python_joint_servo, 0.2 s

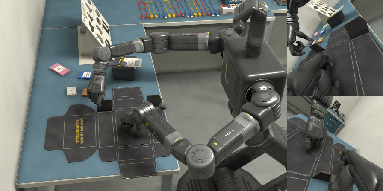R joints 84 22 -69 51 104 -70 -54, 634 -90 70, 3 8 -100, 24 97 9, 26, tips 16 19 106, 16 77 107, 6 44 74, -10 40 66, -22 39 60. L joints 75 32 -78 96 76 -55 -4, 499 22 -1, 1 0 -100, -43 90 -1, 29, tips 16 -17 107, 16 -78 107, 6 -43 74, -10 -40 66, -22 -39 60. Torso joints 248. Base. Camera 616 1182 1175, -10 -76 -64, -99 12 1
right.servo_j([1.466, 0.379, -1.199, 0.888, 1.817, -1.220, -0.938])
right.gripper.move(0.026)
right.move_thumb(0.016, 0.019, 0.106)
right.move_index(0.016, 0.077, 0.107)
right.move_middle(0.006, 0.044, 0.074)
right.move_ring(-0.010, 0.040, 0.066)
right.move_little(-0.022, 0.039, 0.060)
left.servo_j([1.318, 0.558, -1.369, 1.669, 1.324, -0.967, -0.066])
left.gripper.move(0.029)
left.move_thumb(0.016, -0.017, 0.107)
left.move_index(0.016, -0.078, 0.107)
left.move_middle(0.006, -0.043, 0.074)
left.move_ring(-0.010, -0.040, 0.066)
left.move_little(-0.022, -0.039, 0.060)
torso.move(0.248)
base.move(0.000, 0.000, 0.000)

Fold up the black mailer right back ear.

right.servo_j([1.444, 0.329, -1.205, 0.871, 1.794, -1.181, -0.924])
right.gripper.move(0.027)
right.move_thumb(0.017, 0.018, 0.106)
right.move_ring(-0.010, 0.040, 0.067)
right.move_little(-0.021, 0.039, 0.060)
left.servo_j([1.300, 0.556, -1.379, 1.657, 1.318, -0.956, -0.075])
left.gripper.move(0.033)
left.move_thumb(0.015, -0.016, 0.107)
left.move_index(0.014, -0.083, 0.110)
left.move_middle(0.006, -0.043, 0.075)
left.move_little(-0.021, -0.038, 0.059)
base.move(0.000, 0.000, -0.001)
